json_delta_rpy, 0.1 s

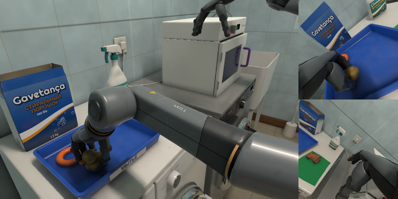R 501 36 313, 0 0 -100, 100 0 0, 96, tips 17 -13 122, 29 106 124, 6 107 125, -18 107 121. L 587 522 37, 0 0 -100, -100 -6 0, 31, tips 17 -21 123, 25 -69 125, 6 -69 124, -14 -68 121. Camera 212 734 396, 59 -69 -43, -77 -63 -4

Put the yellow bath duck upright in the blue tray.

{"left": {"position": {"x": -0.1, "y": 0.1, "z": -0.6}, "grip": 0.18, "thumb": {"thumb_x": 0.0, "thumb_y": 5.5, "thumb_z": 1.0}, "index": {"index_x": 0.0, "index_y": -3.0, "index_z": 0.5}, "middle": {"middle_x": 0.0, "middle_y": -2.0, "middle_z": 0.5}, "ring": {"ring_x": 0.0, "ring_y": -1.1, "ring_z": -0.3}}}
